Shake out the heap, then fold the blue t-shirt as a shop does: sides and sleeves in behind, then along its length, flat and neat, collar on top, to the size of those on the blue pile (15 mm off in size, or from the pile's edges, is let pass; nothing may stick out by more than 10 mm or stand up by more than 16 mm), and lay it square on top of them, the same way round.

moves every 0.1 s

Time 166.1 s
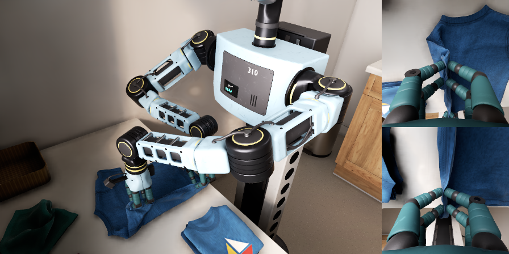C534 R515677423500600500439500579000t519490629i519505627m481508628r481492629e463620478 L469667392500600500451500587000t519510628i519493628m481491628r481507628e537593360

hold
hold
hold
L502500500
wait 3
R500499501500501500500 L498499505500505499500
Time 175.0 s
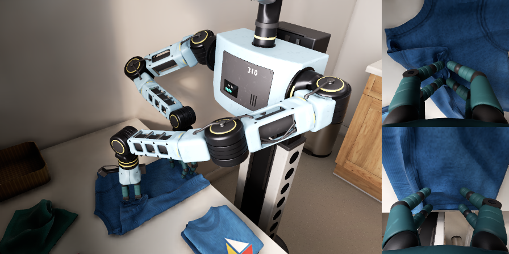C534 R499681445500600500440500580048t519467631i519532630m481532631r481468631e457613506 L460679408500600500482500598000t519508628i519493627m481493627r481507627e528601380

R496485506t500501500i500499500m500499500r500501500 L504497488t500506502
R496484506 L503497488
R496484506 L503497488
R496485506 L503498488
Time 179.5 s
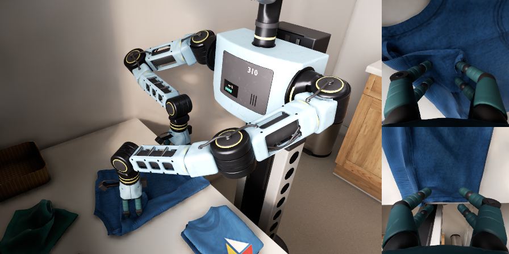C534 R496672448500600500440500580049t519467631i519532631m481533631r481468631e456607512 L461685403498600510482490598041t519527631i519469630m481469630r481526631e531605374

L501501504498500500500t500505500i500491500m500491500r500505500
L501500504t500505500i500491501m500491500r500506500
L501500504499500500500t500505500i500492501m500492500r500506500
L501500504t500505500i500493501m500492501r500506500
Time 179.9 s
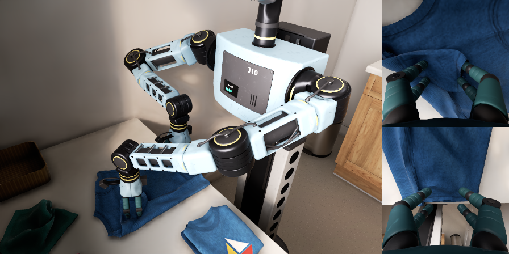C534 R496672448500600500440500580049t519467631i519532631m481533631r481468631e456607512 L461685404498600508482492598056t519533631i519461631m481461630r481532631e530604376

L500501504499500500500t500505500i500494500m500493501r500506500
L500501504t500505500i500494500m500494500r500505500
L501501504t500505500i500494500m500494500r500505500
L501500504500500500500t500505500i500494500m500494500r500505500
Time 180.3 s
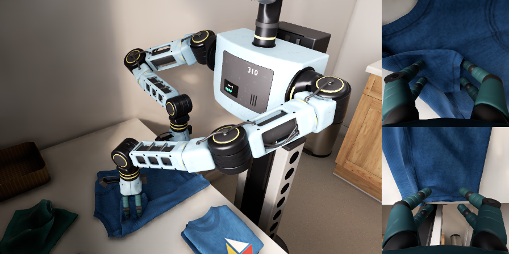C534 R496672448500600500440500580049t519467631i519532631m481533631r481468631e456607512 L461685406498600506482494598069t519540631i519455631m481454631r481539631e530604377

L501500504t500505500i500494500m500494500r500505500
L500501504500500500500t500504500i500495500m500495500r500505500
L500501504t500503500
L501500503500500500500i500498500m500498500
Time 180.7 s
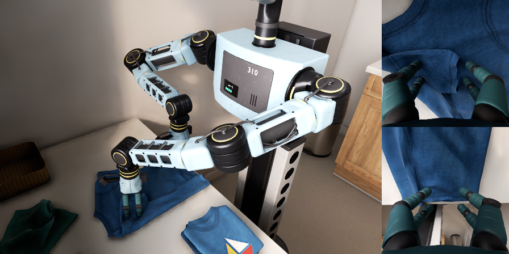C534 R496672448500600500440500580049t519467631i519532631m481533631r481468631e456607512 L460685407499600505482494598079t519545631i519450631m481450631r481544631e529604379

Li500501500m500501500
Li500502500m500502500
L501500500i500503500m500503500
Li500504500m500504501
Li500505500m500504501
R499499501t500501500i500498500m500498500r500502500 L501498501t500499500i500503501m500503501r500499500
R494497504500501500500t500507499i500489498m500489498r500511498 L501494501t500492500i500511501m500512501r500489500
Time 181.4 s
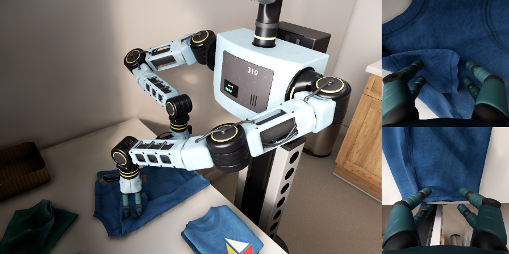C534 R496672448500600500440500580049t519467631i519532631m481533631r481468631e456607512 L460685407499600505482495598076t519545631i519453631m481452631r481544631e529604379

R487495506500502500500t500502500i500497500m500497500r500503500 L503489500500499500500m500508500r500492500
R482493508t500509499i500487498m500487498r500513498 L506486498500497500500t500488500i500512500m500511500r500488500
R478491509500503500500t500499501i500503501m500503501r500497501 L510484496500495500500t500488500i500511500m500511500r500489500
R476491508500503500500 L513483495500493500500t500495500i500511500m500512500r500495500
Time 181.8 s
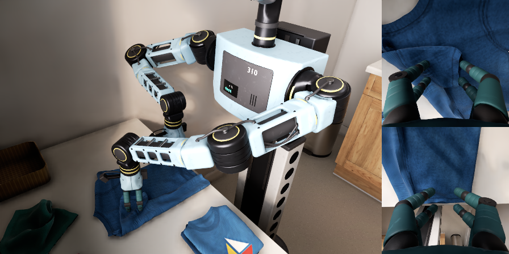C534 R491670451500600500442500581033t519474630i519523630m481524630r481477630e457604518 L462681407499600505480495598050t519532631i519465631m481464632r481532631e530602375

R474491507500504500500i500507501r500493501 L516481494500491500500t500495500i500505500m500505500r500495500
R472491505500504500500t500498500 L519480495500490499500i500504500m500505500
R470490503500504500500 L521479496499489499500t500493499i500509498m500509498r500490498
R468491500500504501500 L524480497499488499500t500499500i500502500m500503500r500498500
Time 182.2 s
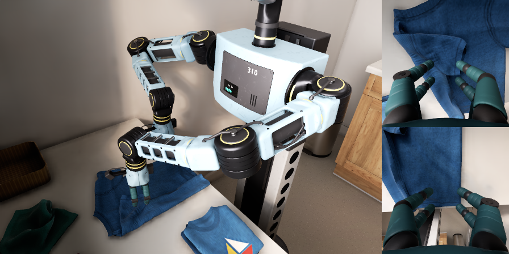C534 R482667452501600500445501584043t519470631i519529631m481529631r481471631e458599524 L466675405498600505471495595040t519527631i519471631m481471632r481528631e533598367

R467491496500504501500 L526480498499487499500
R467492492500504501500 L528481500499486499500m500498500
R467492489500504500500 L529483502500486499500i500499500r500502500
R467493486500504500500 L530485504499486498500
